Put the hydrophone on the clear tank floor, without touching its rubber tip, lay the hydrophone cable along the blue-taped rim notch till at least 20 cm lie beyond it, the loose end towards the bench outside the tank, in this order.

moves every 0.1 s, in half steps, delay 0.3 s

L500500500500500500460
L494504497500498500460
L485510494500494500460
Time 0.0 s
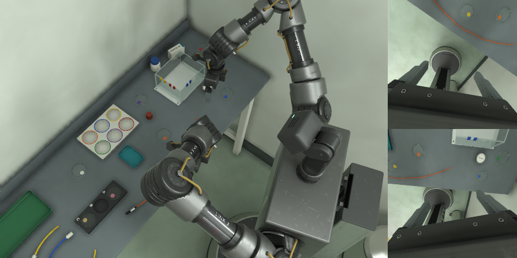C561 R522829480500600500533500594110e572727498 L505829396500600500534500594110e485732343

L469522489500484500460
L450534485500476500460
L431546480500468500460
L421554475500464500471
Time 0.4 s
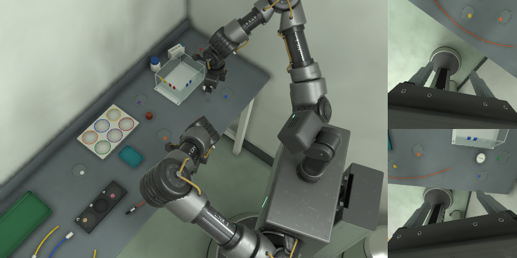C561 R522829480500600500533500594110e572728498 L503830396500600500531500595080e484733343

L415558473500462500500
L415558473500462500500
L416558473500460502500
L416558473500460502500
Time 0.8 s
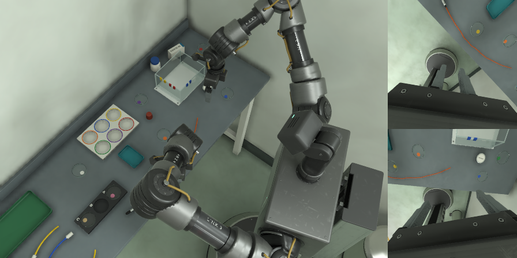C561 R522829480500600500534500594110e572728498 L489840392501600500509500600029e477741338

L417558475500460502500
L415558475500462502500
L419560475500462502500
L425562476500464500500
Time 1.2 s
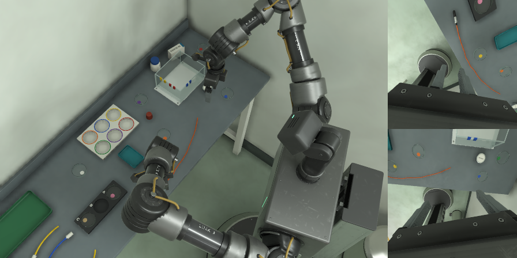C561 R522829480500600500534500594110e572728498 L472852387500600500481500598029e471751333

L433566479500468500500
L440572483500474502500
L452572485500478502500
L460570488500480502500
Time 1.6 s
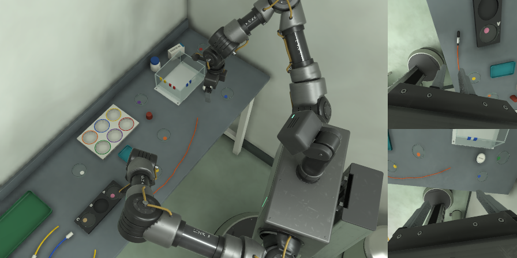C561 R522829480500600500534500594110e572728498 L455864382501600500456501590029e466762330

L469554491502484502500
L479536494502490502500
L489520495
L496508498
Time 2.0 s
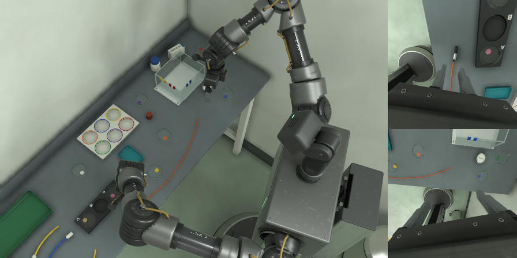C561 R522829480500600500534500594110e572728498 L446879379500600499442501582029e465775331

L500500500500500500500
hold
hold
L500502502
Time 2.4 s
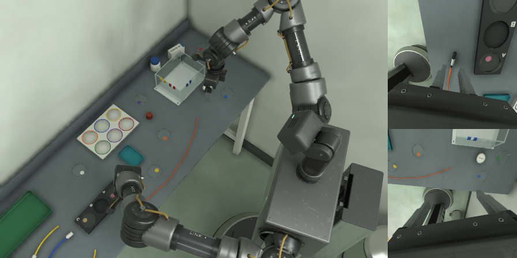C561 R522829480500600500534500594110e572728498 L443882378500600500440500580029e465779331

L500508502
L502518502
L502530502
L502540502
L502542500
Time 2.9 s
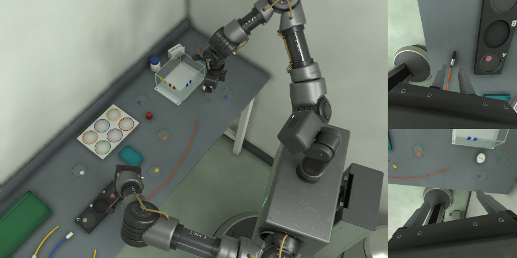C561 R522829480500600500534500594110e572728498 L444883379500600500440500580029e465779331

L502538498
L500526500
L500516500500502500500
hold
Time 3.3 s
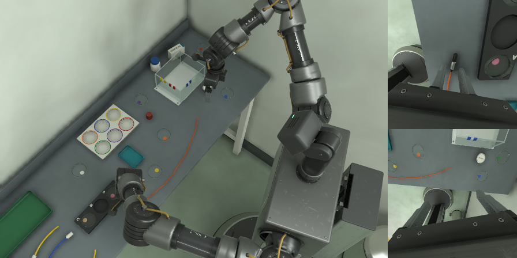C561 R522829480500600500534500594110e572728498 L444891379500600500440500580029e465785333

hold
hold
hold
hold
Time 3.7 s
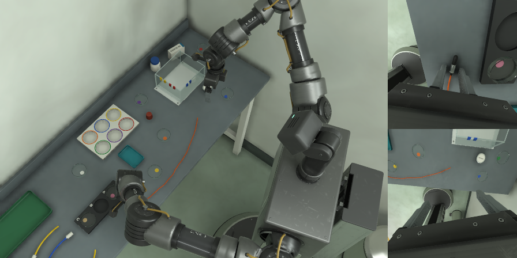C561 R522829480500600500534500594110e572728498 L444894379500600500441500580029e466788334

L500500500500500500470
hold
hold
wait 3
L502496500
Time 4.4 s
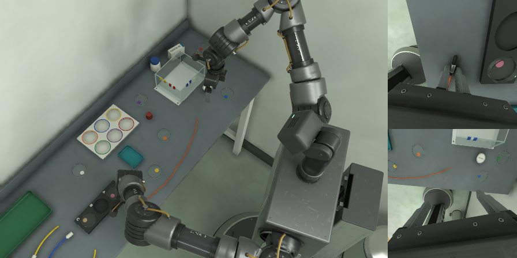C561 R522829480500600500534500594110e572728498 L444894379500600500441500580009e466788334

L502490500
L502478502
L506462503
L513442505
L521424506
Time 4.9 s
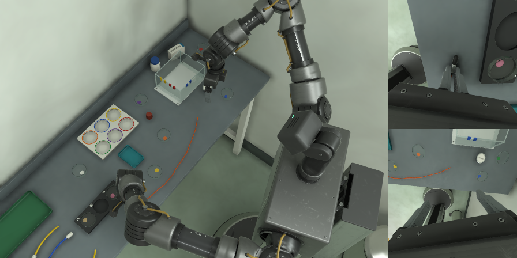C561 R522829480500600500534500594110e572728498 L444893379500600500441500580008e466787333

L527408509
L534398514
L538392516
L540390514500500500500
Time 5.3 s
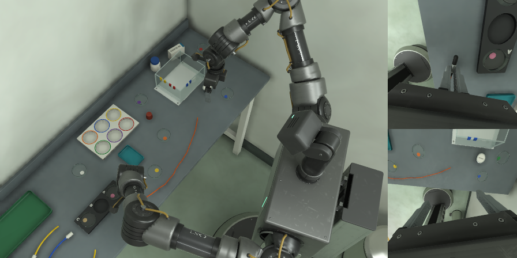C561 R522829480500600500534500594110e572728498 L446883380500600500441500580008e465779331

L540392514500498502500
L540390516
L538390516502500504500e523418493
L538392518507502505500
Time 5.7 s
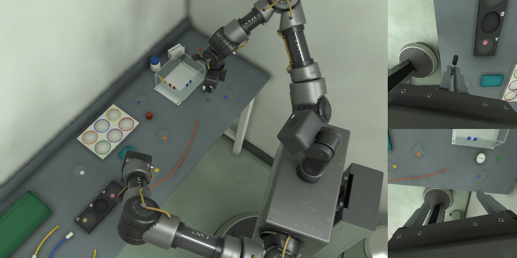C561 R522829480500600500534500594110e572728498 L454861383499600500441499581008e466764329

L538392518509500507500
L538390516509500509500
L536390516511500509500
L536390518511500511500
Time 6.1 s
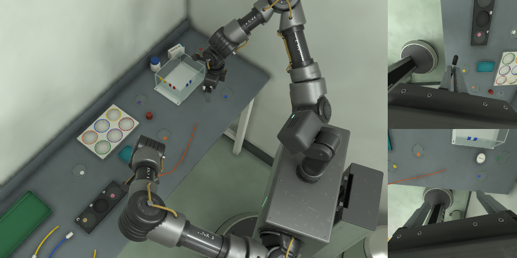C561 R522829480500600500534500594110e572728498 L461839386496600503441495580008e470747327

L536392518511500511500
L536390520513500509500
L536390518513500507500
L538390516511500507500
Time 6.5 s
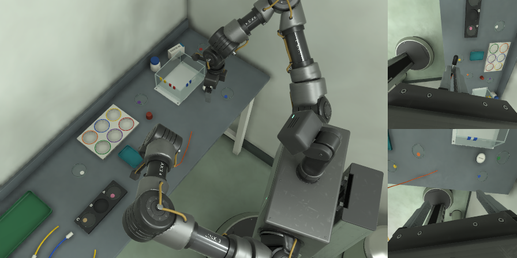C561 R522829480500600500534500594110e572728498 L469817389489599511441485579008e476733322

L538392516509500505500e555434490
L540392516e572424492
L538402514504500500500e570434496
L536416512
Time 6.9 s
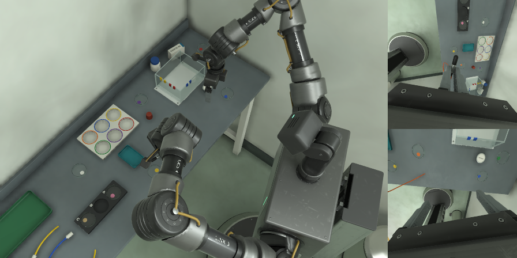C561 R522829480500600500534500594110e572728498 L476795393483597519442475578008e484721318

L525438509
L515456504500500498500
L506476501
hold
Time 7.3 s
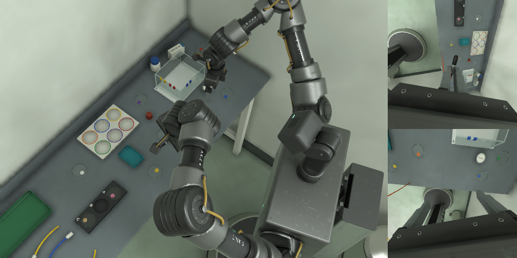C561 R522829480500600500534500594110e572728498 L484775395483596522443472577008e497708317

L502498500
hold
hold
hold
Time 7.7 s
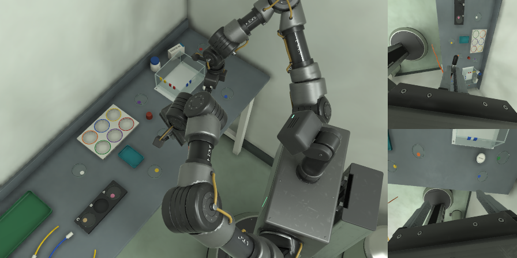C561 R522829480500600500534500594110e572728498 L486769396483596522442473577008e500705318

hold
hold
hold
hold
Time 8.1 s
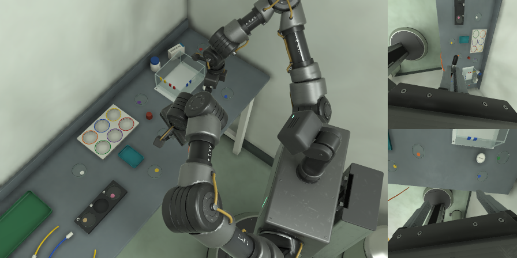C561 R522829480500600500534500594110e572728498 L487769396483596522442473577008e500705318

hold
hold
hold
hold
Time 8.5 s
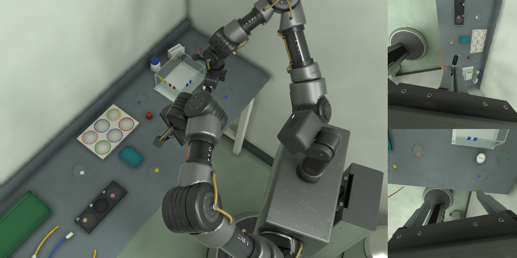C561 R522829480500600500534500594110e572728498 L487769396483596522442473577008e500705318

hold
hold
hold
hold
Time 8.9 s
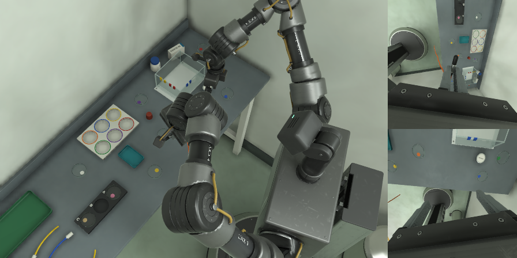C561 R522829480500600500534500594110e572728498 L487769396483596522442473577008e500705318

hold
hold
hold
hold
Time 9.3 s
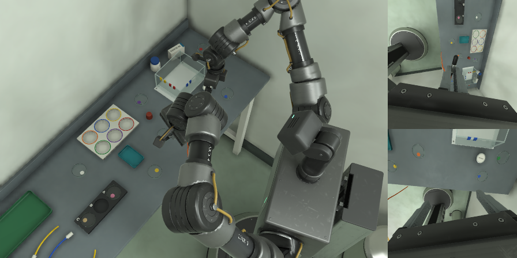C561 R522829480500600500534500594110e572728498 L487769396483596522442473577008e500705318

hold
hold
hold
hold
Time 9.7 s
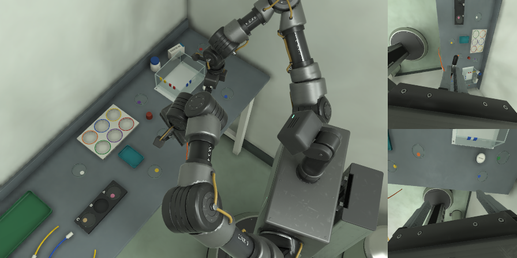C561 R522829480500600500534500594110e572728498 L487769396483596522442473577008e500705318

hold
hold
hold
hold
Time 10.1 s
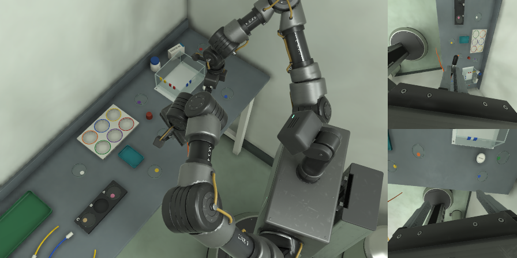C561 R522829480500600500534500594110e572728498 L487769396483596522442473577008e500705318

hold
hold
hold
hold
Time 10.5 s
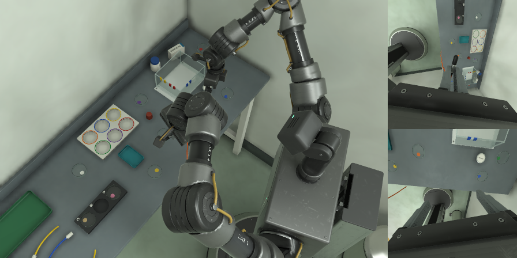C561 R522829480500600500534500594110e572728498 L487769396483596522442473577008e500705318

hold
hold
hold
hold
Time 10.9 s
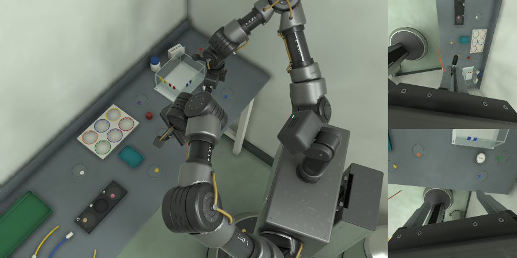C561 R522829480500600500534500594110e572728498 L487769396483596522442473577008e500705318

hold
hold
hold
hold
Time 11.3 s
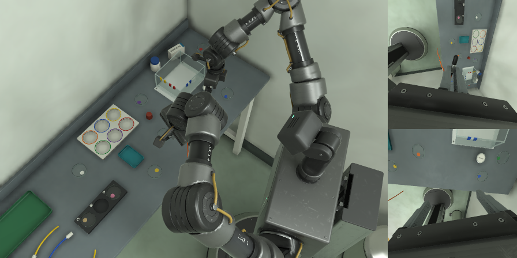C561 R522829480500600500534500594110e572728498 L487769396483596522442473577008e500705318

hold
hold
hold
hold
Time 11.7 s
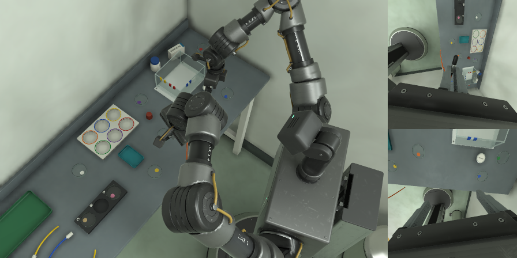C561 R522829480500600500534500594110e572728498 L487769396483596522442473577008e500705318

hold
hold
hold
hold
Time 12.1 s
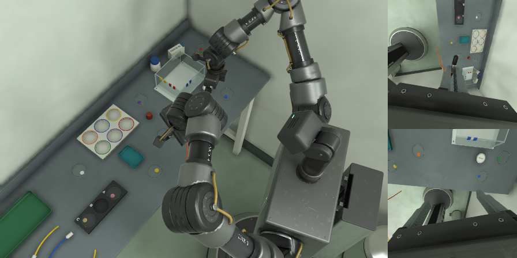C561 R522829480500600500534500594110e572728498 L487769396483596522442473577008e500705318

hold
hold
hold
hold
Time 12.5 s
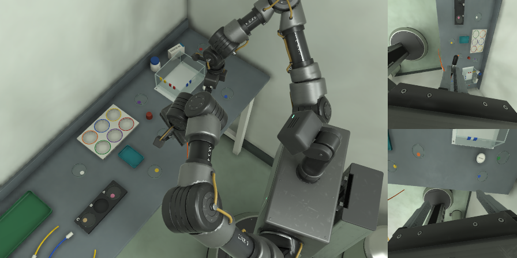C561 R522829480500600500534500594110e572728498 L487769396483596522442473577008e500705318

hold
hold
hold
hold
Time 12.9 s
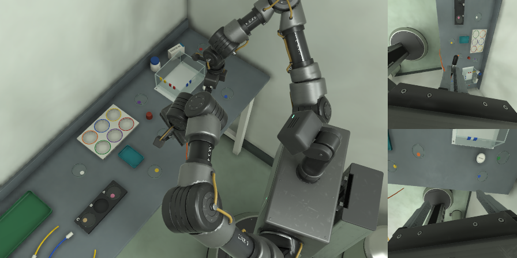C561 R522829480500600500534500594110e572728498 L487769396483596522442473577008e500705318

hold
hold
hold
hold
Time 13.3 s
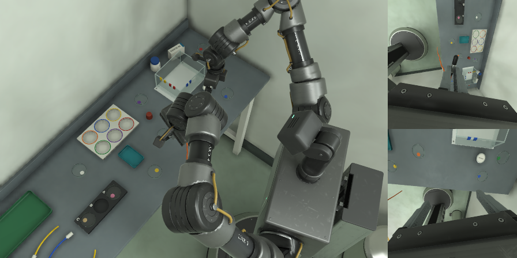C561 R522829480500600500534500594110e572728498 L487769396483596522442473577008e500705318

hold
hold
hold
hold
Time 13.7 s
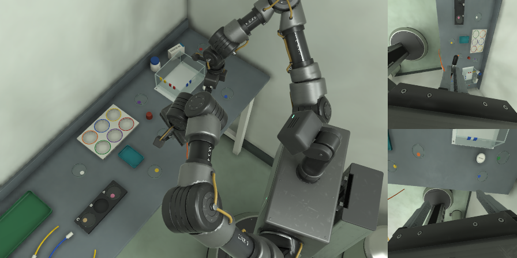C561 R522829480500600500534500594110e572728498 L487769396483596522442473577008e500705318

hold
hold
hold
hold
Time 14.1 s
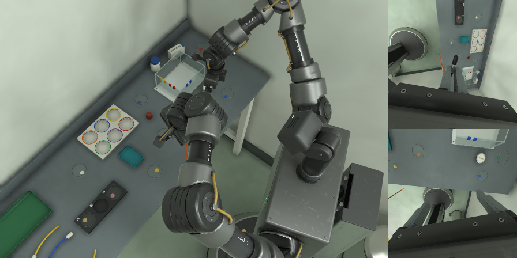C561 R522829480500600500534500594110e572728498 L487769396483596522442473577008e500705318

hold
B504500506
B513500521
R496500498 B523501538
L488504497 B528501547
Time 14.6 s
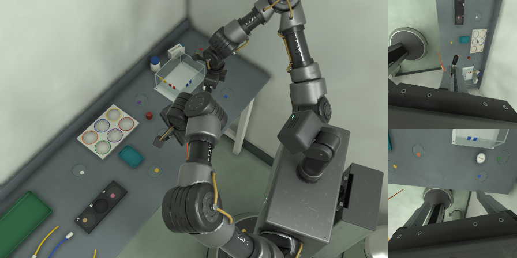C561 R522829480500600500534500594110e572728498 L487769396483596522442473577008e500705318

B526501542
B516500526
B509500510
R521494504 B514500500
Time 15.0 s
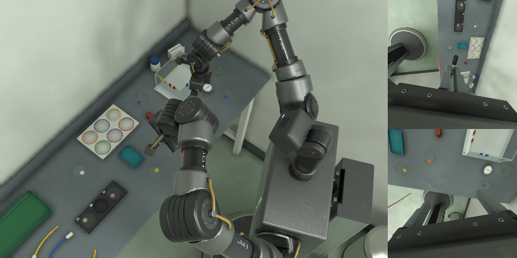C561 R503829475500600500524500597110e551728498 L476769389481596520435473571008e497705311

L521492506 B527500499
B541500499
B551500500
R478508498 B559500500
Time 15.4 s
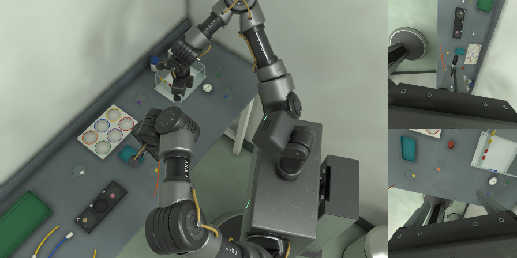C561 R492829472500600500520500598110e538728498 L469769384480596519432472568008e493706308

B561500500
B559500500
B552500500
B541500500
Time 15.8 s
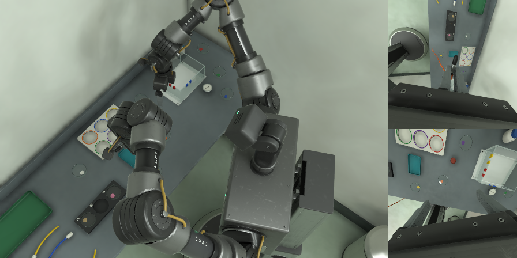C561 R470830476500600500520500598110e519728502 L447770389481596519432473568008e473706313

B529500500
B515500500
B505500498
B500500492
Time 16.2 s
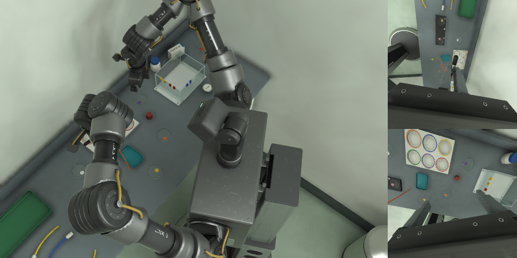C561 R449830481500600500520500598110e497727506 L426769394481596519432473568008e451705317

B499500484
B499500476
R496504504 L494502505 B500500469
B500500462
